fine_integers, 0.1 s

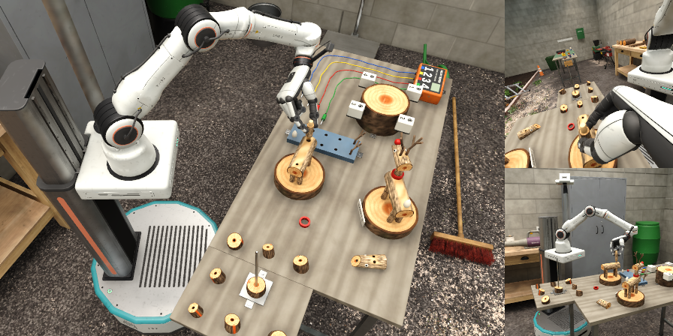R 640 87 1070, 40 -58 -71, -81 -58 1, 6, tips 22 48 177, 23 87 178, 9 64 89, -14 60 80, -31 60 72. Base. Camera 446 -801 2026, 0 60 -80, 100 -1 0
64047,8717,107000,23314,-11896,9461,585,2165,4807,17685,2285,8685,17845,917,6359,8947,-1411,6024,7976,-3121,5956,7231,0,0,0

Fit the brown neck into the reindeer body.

64298,8819,106399,23170,-11661,9338,0,2426,6513,17183,2509,6978,17320,908,6322,8971,-1430,6061,7965,-3034,5887,7201,-1,6,0
